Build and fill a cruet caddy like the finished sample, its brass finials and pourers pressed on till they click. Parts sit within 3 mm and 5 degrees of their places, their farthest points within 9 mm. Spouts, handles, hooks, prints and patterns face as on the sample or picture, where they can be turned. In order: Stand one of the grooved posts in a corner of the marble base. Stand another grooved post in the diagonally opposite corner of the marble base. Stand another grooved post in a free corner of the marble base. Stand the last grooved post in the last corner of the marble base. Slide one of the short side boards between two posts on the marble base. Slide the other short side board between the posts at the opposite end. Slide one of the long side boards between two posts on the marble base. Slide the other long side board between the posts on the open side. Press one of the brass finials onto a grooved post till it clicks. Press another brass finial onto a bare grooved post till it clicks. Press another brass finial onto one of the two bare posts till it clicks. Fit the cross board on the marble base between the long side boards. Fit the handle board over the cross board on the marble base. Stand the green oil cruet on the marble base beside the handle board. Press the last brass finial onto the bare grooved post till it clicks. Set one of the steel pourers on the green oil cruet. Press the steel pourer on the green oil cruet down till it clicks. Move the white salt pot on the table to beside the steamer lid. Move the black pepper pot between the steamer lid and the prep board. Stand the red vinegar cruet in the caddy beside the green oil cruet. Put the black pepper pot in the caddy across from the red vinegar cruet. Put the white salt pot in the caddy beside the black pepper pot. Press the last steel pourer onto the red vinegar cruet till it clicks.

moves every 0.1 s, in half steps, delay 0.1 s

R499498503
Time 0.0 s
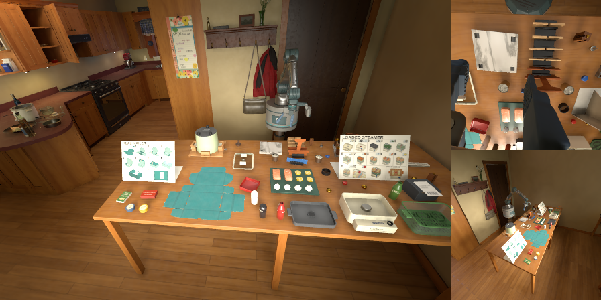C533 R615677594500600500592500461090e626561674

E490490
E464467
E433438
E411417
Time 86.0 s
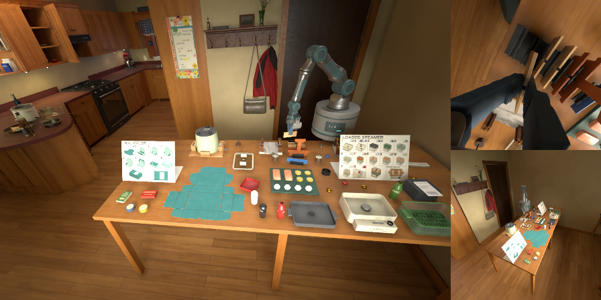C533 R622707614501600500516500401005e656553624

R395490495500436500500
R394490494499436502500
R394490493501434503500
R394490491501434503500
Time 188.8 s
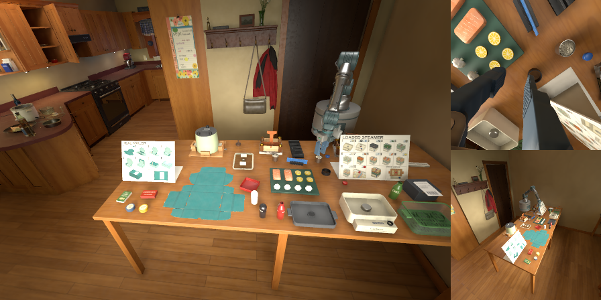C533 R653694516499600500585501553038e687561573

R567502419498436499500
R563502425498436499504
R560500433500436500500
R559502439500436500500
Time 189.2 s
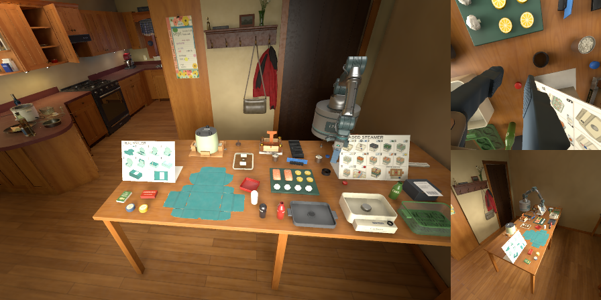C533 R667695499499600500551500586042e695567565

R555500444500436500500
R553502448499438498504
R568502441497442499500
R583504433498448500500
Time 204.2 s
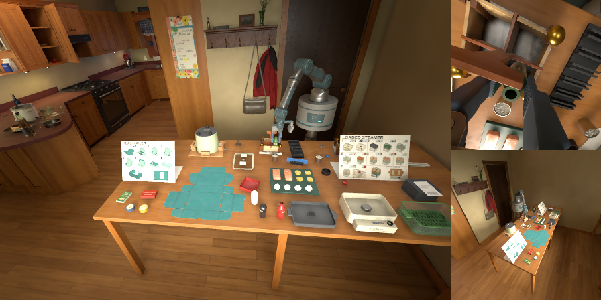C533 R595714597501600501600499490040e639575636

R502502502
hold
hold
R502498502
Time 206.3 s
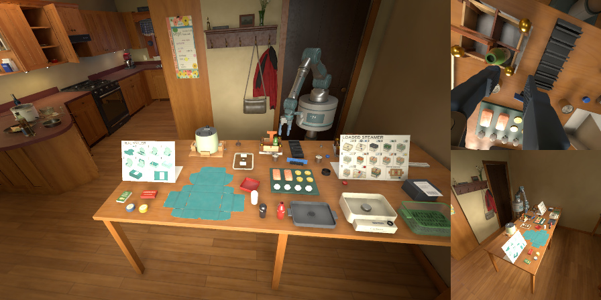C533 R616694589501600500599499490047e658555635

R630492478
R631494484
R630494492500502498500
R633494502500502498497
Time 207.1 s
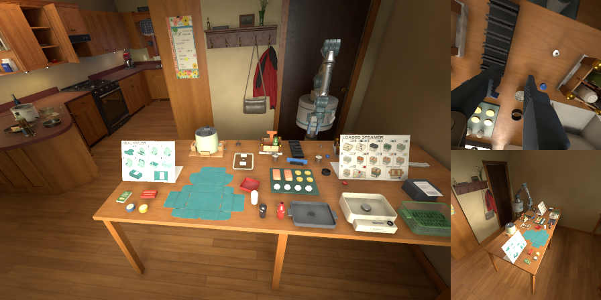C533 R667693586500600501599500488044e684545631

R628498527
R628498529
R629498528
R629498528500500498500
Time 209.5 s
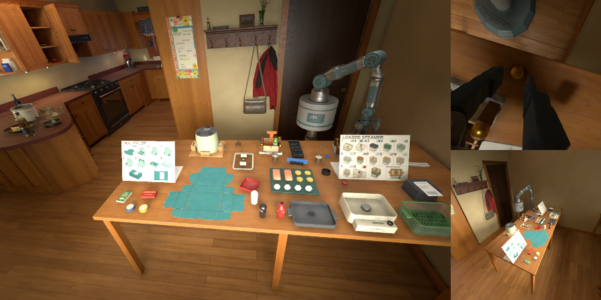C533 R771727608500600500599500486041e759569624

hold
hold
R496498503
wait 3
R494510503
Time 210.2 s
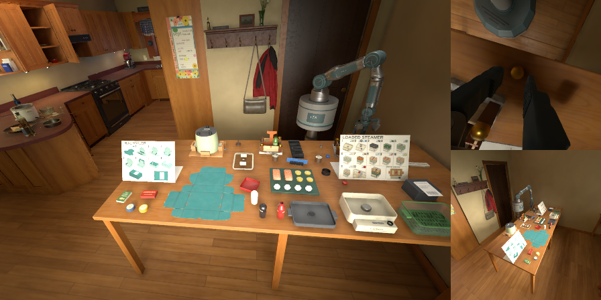C533 R770727608500600500599500486041e759569624

R490524503
R492536503
R498536502500500500495
R497528505
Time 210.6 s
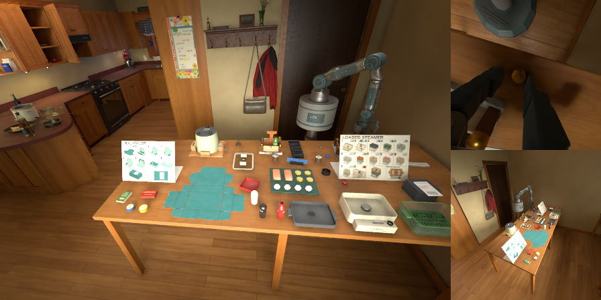C533 R769732608500600500599500485041e760573622

R495518505
R494508503
hold
hold
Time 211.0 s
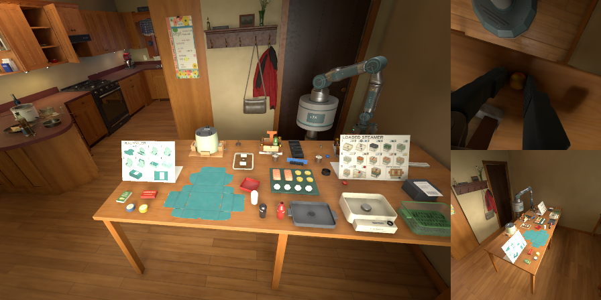C533 R768737609500600500599500486036e761578620

R500498502500500500464
hold
hold
hold
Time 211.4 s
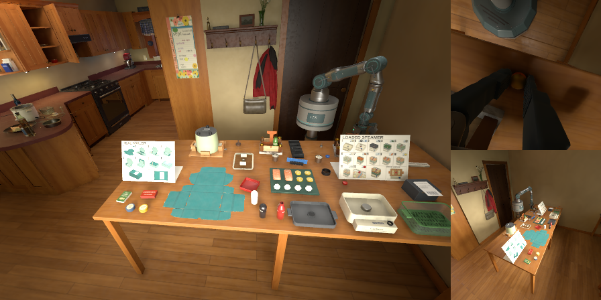C533 R768737608500600501599500485028e761578620

hold
hold
R498478502
R494454503
R480428503
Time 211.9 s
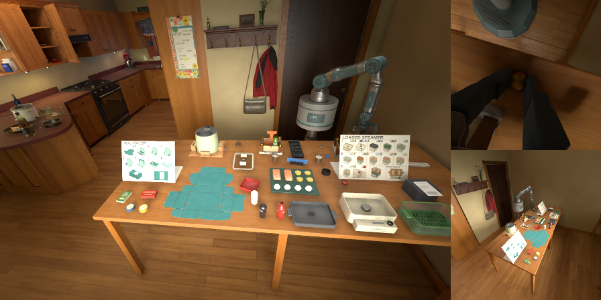C533 R768735608500600501599500486027e760577620

R460416506
R430418508500500500500
R405432512500498500500
R385454513500496500500
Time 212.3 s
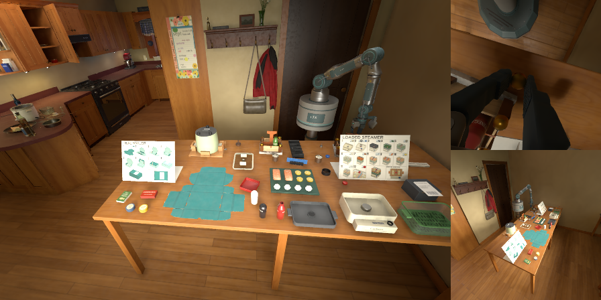C533 R761720609500600500599500486027e751561624

R375472514500494502500
R371486515500494502500
R371492515
R371492514502496500500
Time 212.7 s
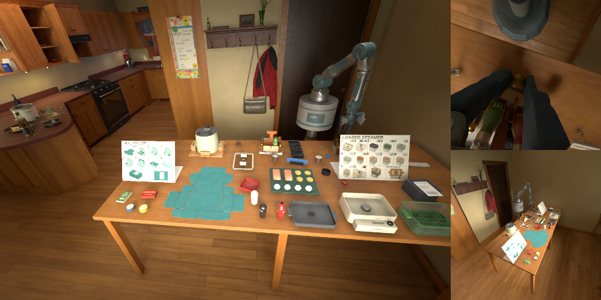C533 R732713612500600500599500490027e726554621

R370490509500496502500
R370490508500496502500
R370492509500496502500
R369492512500496502500
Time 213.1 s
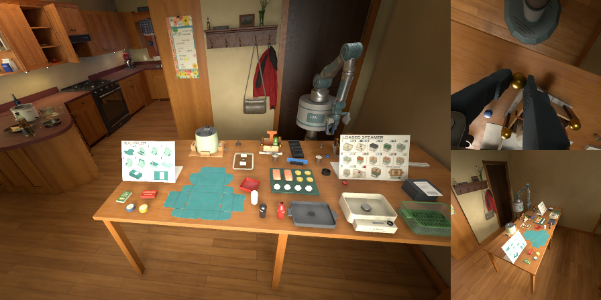C533 R705712614501600500600499493027e702552620

R368492511
R368492510500496502500
R368492510
R372490509500496502500
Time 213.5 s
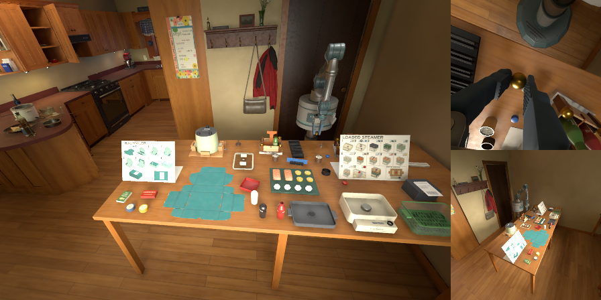C533 R679712618501600500600499495027e678552626

R376488506
R374488505500496500500
R370490506
R368494512500496500500
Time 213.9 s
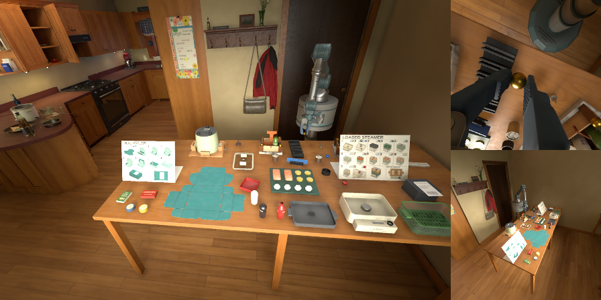C533 R656710619500600500600500498027e665552633

R370496515500496502500
R370494514500496502500
R370494513502496502500
R372496514502496502500
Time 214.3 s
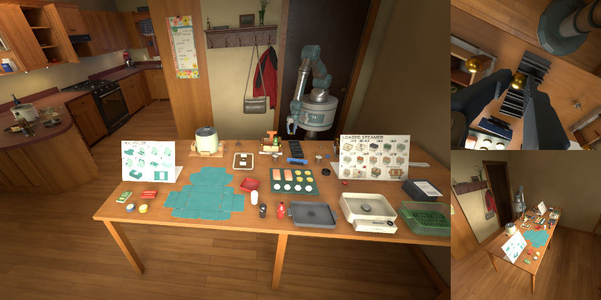C533 R626709622502600499600498500027e648556645

R372496513500496504500
R372494514500496504500
R372494513500494502500
R374496512502494502500
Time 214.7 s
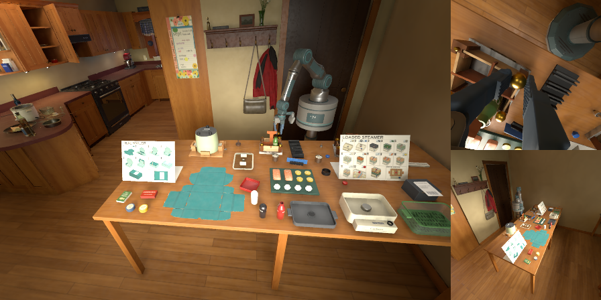C533 R598708624501600500600499503027e637562652

R379498513502496502500
R397506511
R421514508
R456522505
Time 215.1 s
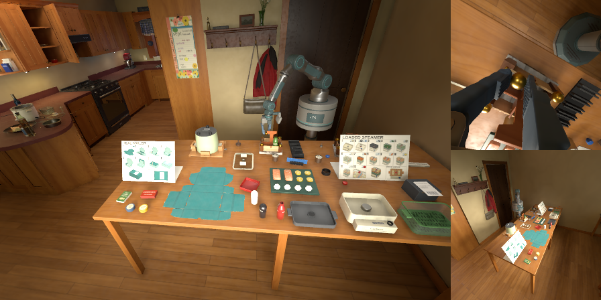C533 R577709626502600500600498506027e629570655

R486522501
R502514500
R506504500500498502500
hold
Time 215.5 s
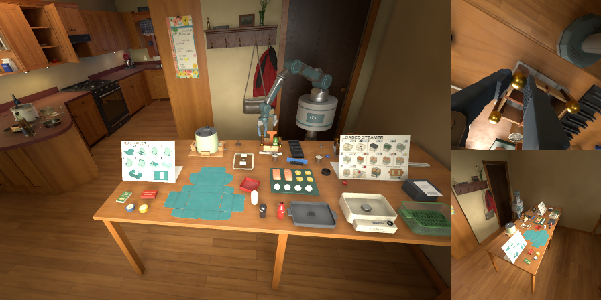C533 R571714627501600500600499506027e626576655

hold
hold
R502498500
hold
hold
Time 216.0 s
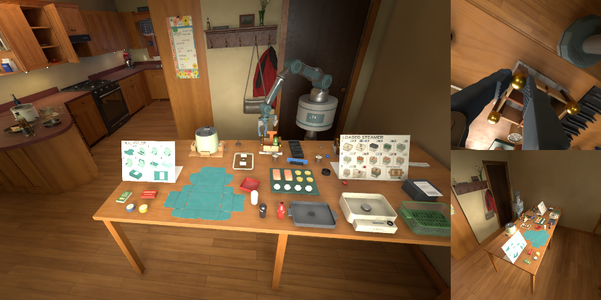C533 R571714627500600500600500507027e626576655

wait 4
R504502500
R504506500498500500500
R504508500
R502508502
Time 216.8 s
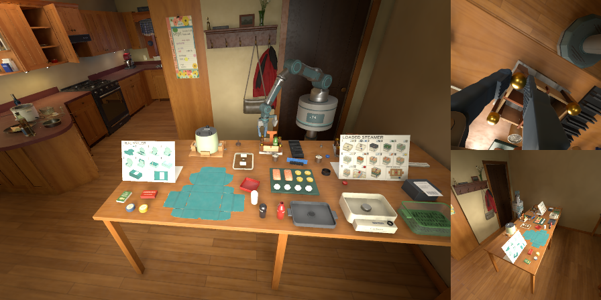C533 R571715627501600500600500507027e625577655

R502508502
R502508502
R502508500
R502508500
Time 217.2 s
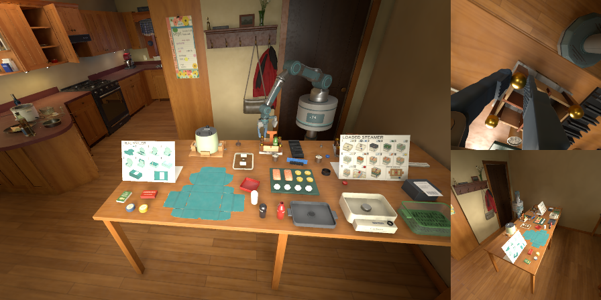C533 R571717627501600500600499507027e625578654

R504508500
R504510502
R502498500500500500500
hold
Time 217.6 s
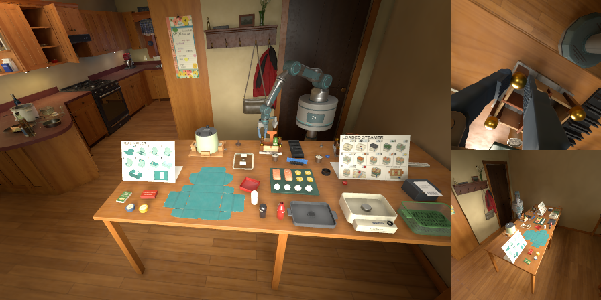C533 R571718627500600499600500507027e625579654

hold
R504498502
hold
hold
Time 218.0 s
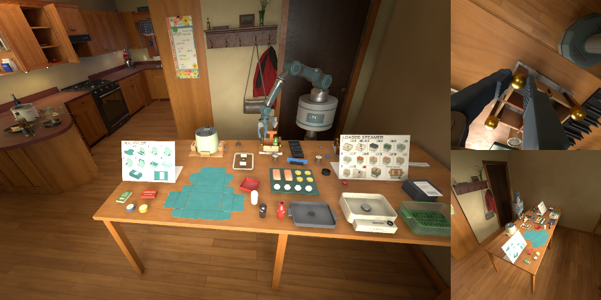C533 R571718627500600499600500507027e625579654

R504498502500500498500
R504502502
R502506502
R504510502
R504516502
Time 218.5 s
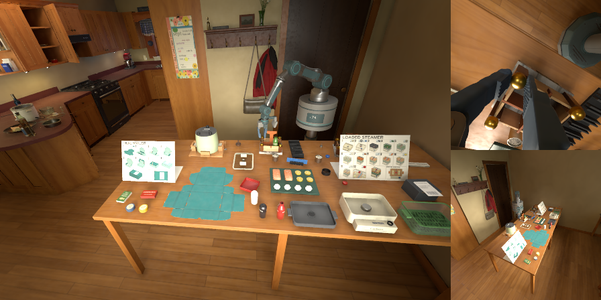C533 R571718627500600499600500507027e625579654

R504520502
R502498500500500500500
R502496502500500498500
hold
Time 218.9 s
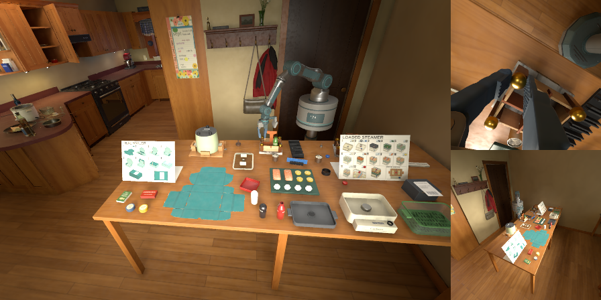C533 R571718626500600499600500507027e625579654

hold
hold
hold
R504498500502500500510
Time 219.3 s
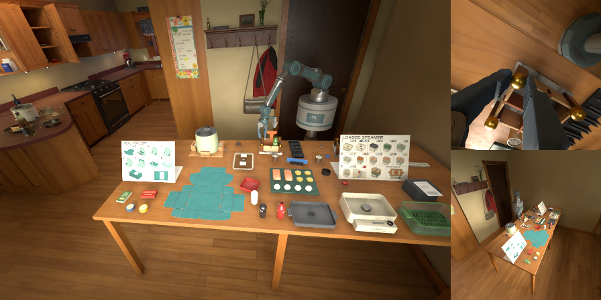C533 R571718627500600499600500507027e625579654

hold
R504496502
hold
hold
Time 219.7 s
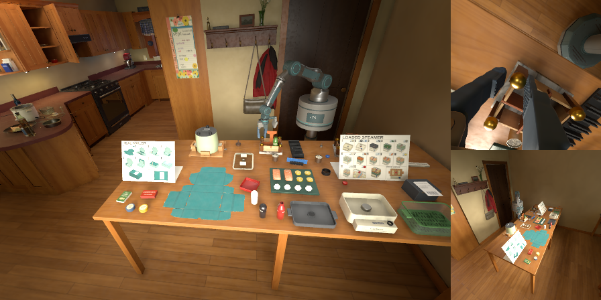C533 R571718627500600500600500507037e625579654

hold
R502498500
hold
R504498498
hold
R504498500
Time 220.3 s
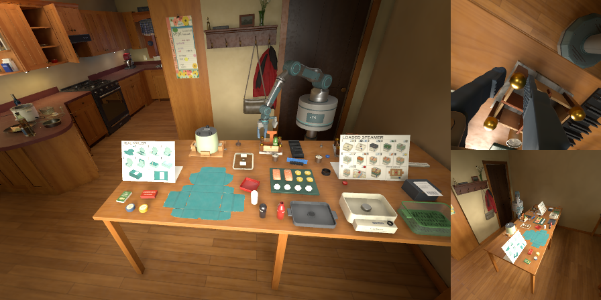C533 R571718626501600500600499507037e625579654

hold
hold
hold
R504476502
R512456501
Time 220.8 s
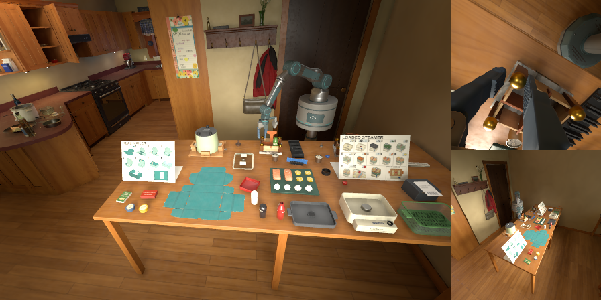C533 R571718627501600500600499507037e625578654

R534448498
R563454492
R593464488
R615476486
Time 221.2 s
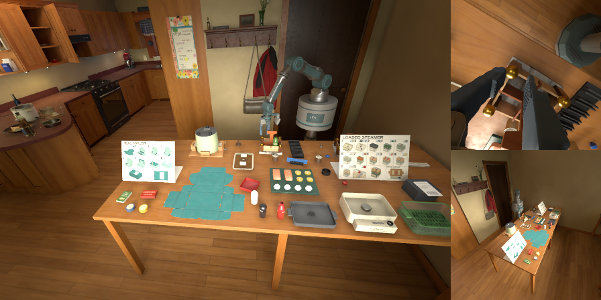C533 R578710626500600500600500507037e630570654

R629486485
R631492483
R631494483
R631496485498498498500
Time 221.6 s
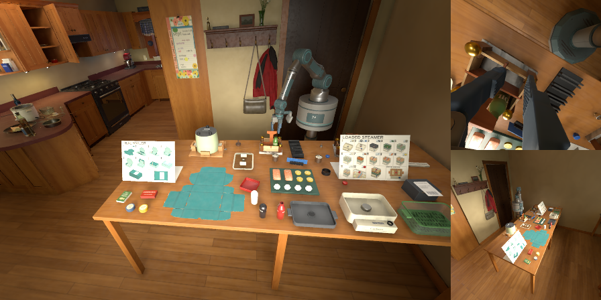C533 R603706622500600500600500507037e642558650

R631496485
R631496485
R632496484
R634496484
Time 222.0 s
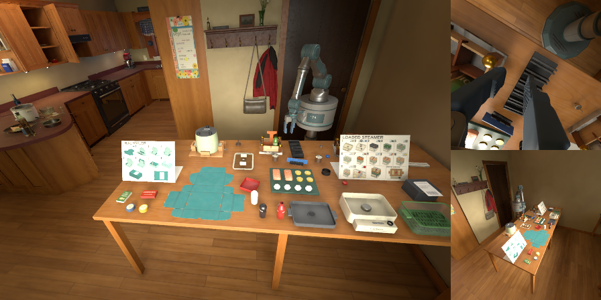C533 R630706619500600500600500508037e654552643

R632496482500498498500
R632496484
R632496482
R632496483
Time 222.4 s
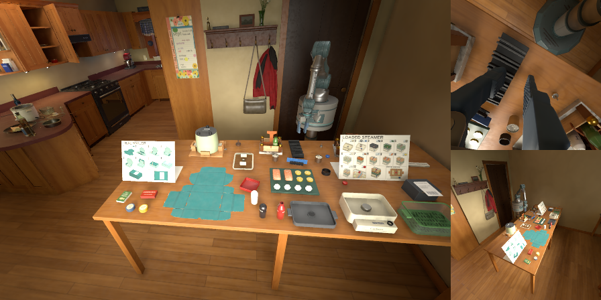C533 R657705616500600500600500508037e669548635

R632496483
R632496483
R632496481
R630496481500498498500
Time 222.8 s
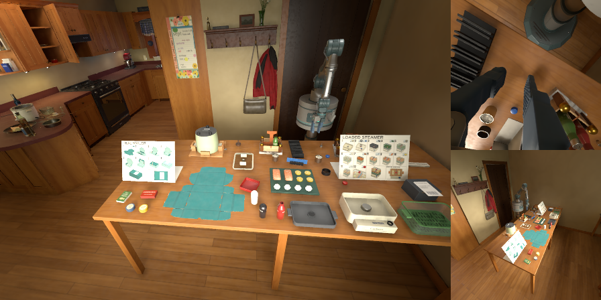C533 R684705612500600500600500508037e689546628

R630494481
R630494479
R632494480
R632494480
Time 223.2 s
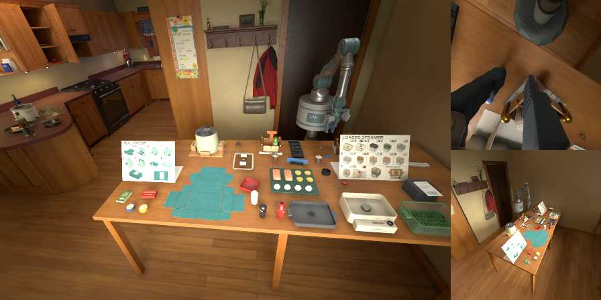C533 R711705609500600500600500509037e711546626

R631494476
R629494472500498498500
R628496465
R627496458
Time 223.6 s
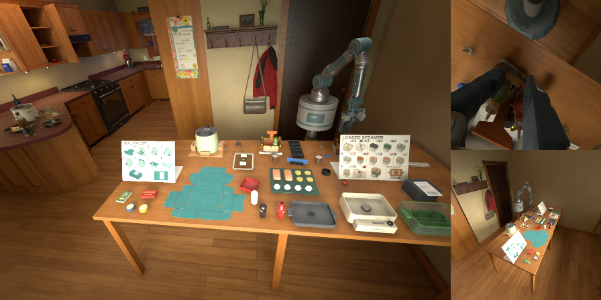C533 R738704604499600500600501510037e731547628

R624496450
R620496444498498498500
R615498435
R610498429
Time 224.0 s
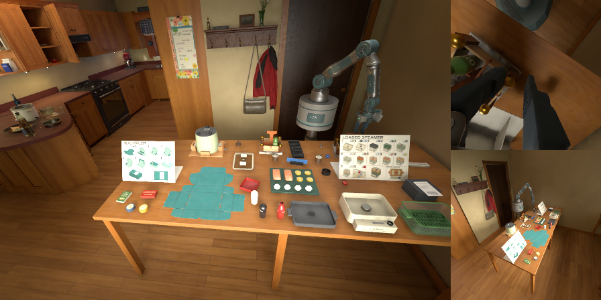C533 R764704595499600500599501510037e745552629

R603496421
R600496414
R596498412
R592500411
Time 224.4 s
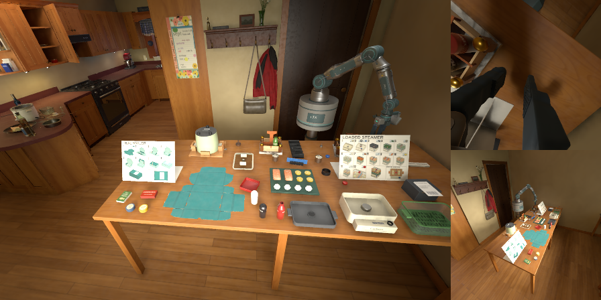C533 R786704578500600500599500511037e755563626

R590506411
R588514415498498500500
R572532429
R552546448
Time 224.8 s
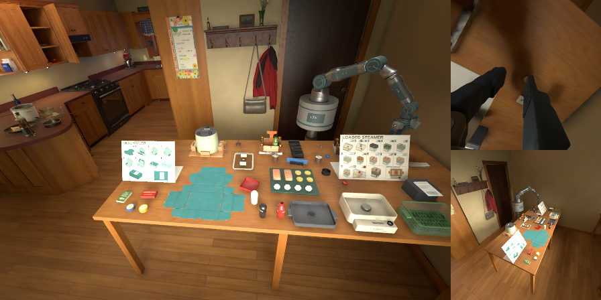C533 R806706560499600501599501511037e763580620

R525562473
R507568491
R498558502498500498500
R498536502
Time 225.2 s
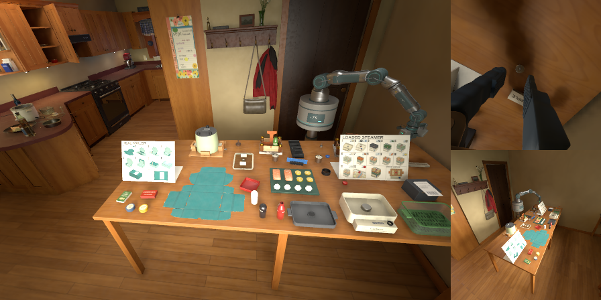C533 R813720552499600500599501512037e767600615

R500514502
hold
hold
hold
